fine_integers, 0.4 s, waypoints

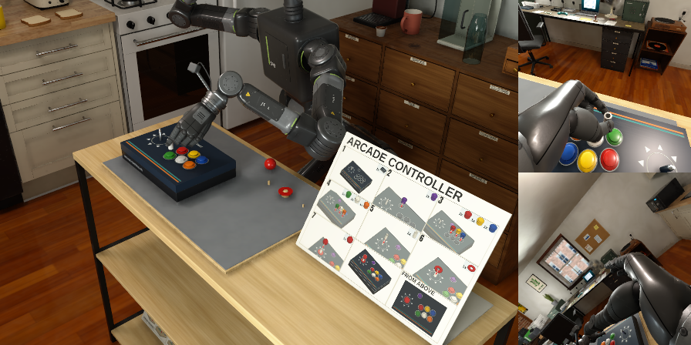R 396 -114 468, 34 94 -3, 93 -33 16, 96, tips 15 -12 123, 21 106 124, 4 106 125, -13 107 122, -28 104 102. L 609 307 132, 46 -45 -77, -70 -71 -1, 1, tips 15 -36 124, 16 -61 125, 7 -45 63, -10 -42 56, -22 -42 51. Camera 1039 1645 909, -39 -75 -54, -89 46 0
39608,-11418,46825,-14284,-11847,-15480,9600,1495,-1203,12307,2111,10564,12424,395,10632,12533,-1254,10667,12163,-2815,10435,10223,60861,30702,13187,25300,-10404,9212,114,1516,-3644,12419,1586,-6054,12524,671,-4462,6322,-971,-4241,5609,-2183,-4156,5116

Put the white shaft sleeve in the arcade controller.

39611,-11469,46801,-14285,-11857,-15482,9600,1492,-1200,12307,2113,10562,12425,393,10631,12533,-1256,10666,12164,-2815,10434,10224,59811,21274,14358,24654,-11385,8948,0,1682,-4653,12115,1769,-4993,12160,669,-4463,6311,-978,-4258,5579,-2121,-4071,5198
